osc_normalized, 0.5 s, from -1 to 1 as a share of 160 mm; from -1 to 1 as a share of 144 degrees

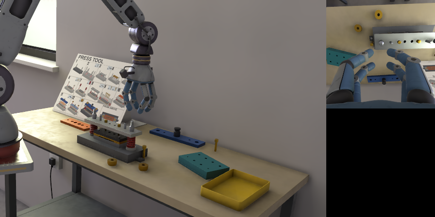R 753 7 976, 1 0 -100, -40 92 0, 29, tips 19 -23 147, 18 22 147, -18 22 147, -18 -22 147. Camera 214 -1160 1308, 46 85 -25, 89 -46 8

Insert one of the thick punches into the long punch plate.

[0.162, -0.251, -0.463, 0.001, 0.003, -0.289, 0.53, 0.000, 0.000, 0.000, 0.000, 0.000, 0.000, 0.000, 0.000, 0.000, 0.000, 0.000, 0.000]
